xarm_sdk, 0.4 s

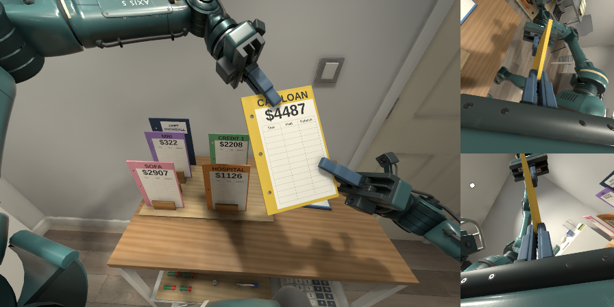R 400 -69 1124, -4 91 40, 68 32 -66, 5. L 440 45 1222, -25 -74 -63, -68 -33 66, 4. Base. Head 17 37. Camera 112 26 1338, 76 24 -60, 30 -96 0
right.set_servo_cartesian([400.4, -69.2, 1124.0, -58.5, -39.2, -18.8])
right.set_gripper_position(37)
left.set_servo_cartesian([440.1, 45.2, 1221.7, 133.7, -24.9, -40.6])
left.set_gripper_position(34)
base.move(0.0, 0.0, 0.0)
head.move(17.2, 37.1)

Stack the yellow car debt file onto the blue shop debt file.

right.set_servo_cartesian([400.5, -69.1, 1124.0, -58.6, -39.2, -18.8])
right.set_gripper_position(0)
left.set_servo_cartesian([441.2, 45.6, 1221.6, 133.7, -24.9, -40.6])
left.set_gripper_position(133)
head.move(17.1, 37.0)
